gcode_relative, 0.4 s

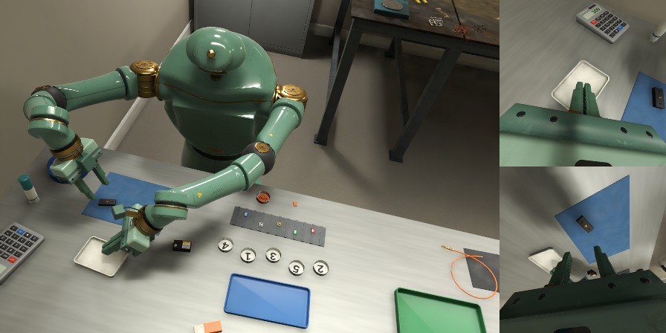R 644 -222 96, 4 36 -93, -95 31 8, 42. L 775 -151 41, 27 -70 -66, -96 -27 -11, 2. Camera 1233 167 908, -68 -2 -73, -14 99 10

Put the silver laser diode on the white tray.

T1 G91 G1 X0.1 Y0.0 Z-0.3
T2 G91 G1 X0.0 Y-0.2 Z-17.0 A0.0 B0.0 C0.0 S0.0
